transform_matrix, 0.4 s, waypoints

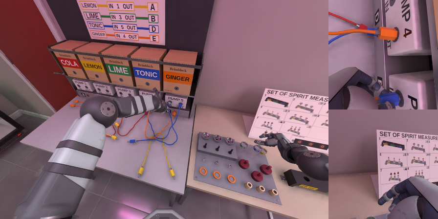R 408 -414 191, 52 37 -77, 57 -82 -1, 17, tips 13 19 105, 13 59 105, 6 36 62, -8 34 56. L 702 -32 130, 69 -67 -26, -13 -47 87, 2, tips 11 -32 103, 12 -56 105, 6 -38 53, -9 -36 48. Base. Head 0 45. Camera 133 -2 649, 71 0 -71, 0 -100 0
right matrix: 0.633 0.572 0.522 0.408 0.437 -0.820 0.370 -0.414 0.639 -0.006 -0.769 0.191; gripper: 0.017; thumb: 0.013 0.019 0.105; index: 0.013 0.059 0.105; middle: 0.006 0.036 0.062; ring: -0.008 0.034 0.056
left matrix: 0.707 -0.134 0.694 0.702 0.569 -0.474 -0.671 -0.032 0.419 0.870 -0.259 0.130; gripper: 0.002; thumb: 0.011 -0.032 0.103; index: 0.012 -0.056 0.105; middle: 0.006 -0.038 0.053; ring: -0.009 -0.036 0.048
base: 0.000 0.000 0.000
head: 0.001 0.785

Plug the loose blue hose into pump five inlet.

right matrix: 0.633 0.572 0.522 0.408 0.438 -0.820 0.369 -0.414 0.639 -0.005 -0.769 0.191; gripper: 0.018; index: 0.013 0.060 0.105
left matrix: 0.702 -0.142 0.698 0.697 0.568 -0.480 -0.668 -0.031 0.430 0.866 -0.257 0.125; gripper: 0.016; thumb: 0.013 -0.018 0.105; index: 0.013 -0.060 0.105; middle: 0.006 -0.036 0.059; ring: -0.009 -0.034 0.055
base: 0.000 0.000 0.001
